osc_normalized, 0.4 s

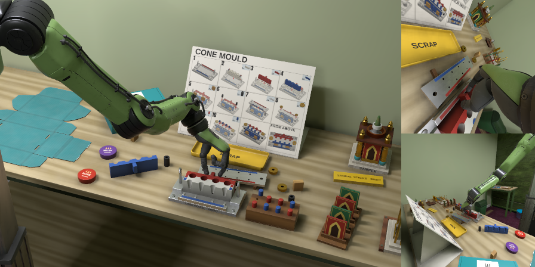R 318 -569 59, -38 7 -92, 2 -100 -8, 14, tips 14 26 125, 15 67 125, 7 44 73, -10 40 66. Base. Camera -1080 -625 1180, 82 6 -57, 7 -100 1

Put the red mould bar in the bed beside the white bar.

[-0.083, 0.089, 0.227, -0.123, -0.030, -0.060, 0.62, 0.007, 0.005, 0.000, 0.000, 0.000, 0.000, 0.000, -0.001, 0.007, 0.000, 0.000, 0.000, 0.000, 0.000, 0.000]
